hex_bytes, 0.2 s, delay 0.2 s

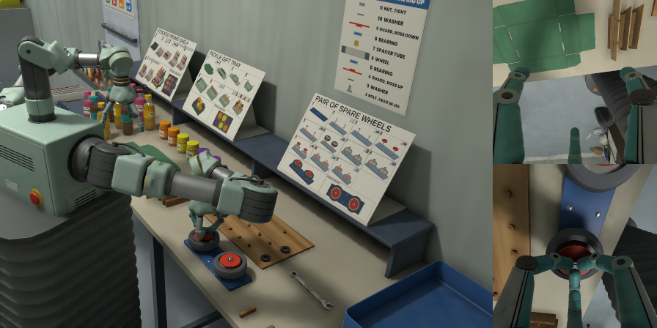R -98 869 1200, -1 100 0, -95 -1 -30, 7, tips 0 -11 132, 10 6 132, -11 6 133. L -421 674 1599, 0 100 0, 84 0 -54, 142, tips 0 82 147, 71 -41 147, -71 -41 147. Base. Camera 923, 2 46 89, 100 -4 0

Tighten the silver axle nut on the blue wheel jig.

8008008007FE7FF91BDC5800800800800800800800800800800800800800800800000800800800800800800800800800800800800
